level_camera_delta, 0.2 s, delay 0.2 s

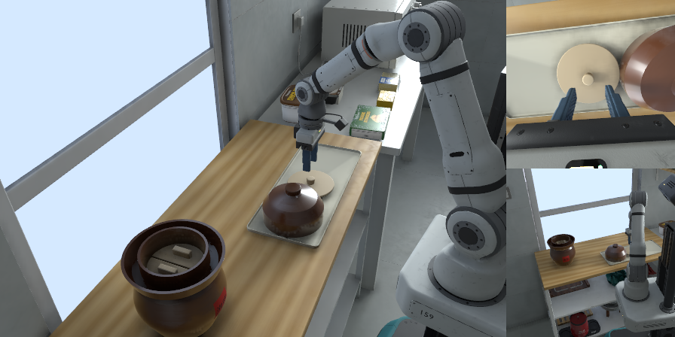R 129 726 1093, 0 100 0, -42 0 -91, 45. Base. Camera 819, -3 56 83, 100 5 0

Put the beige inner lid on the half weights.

R502512503501500500500 B500500500
